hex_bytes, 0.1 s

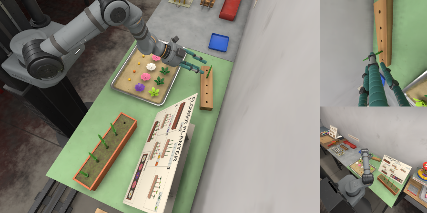R 221 756 638, 87 50 1, -42 75 -51, 45. Base. Camera 871, 3 88 48, 100 -3 0

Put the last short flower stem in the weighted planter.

7FE7FD80C800800800A6B800800800
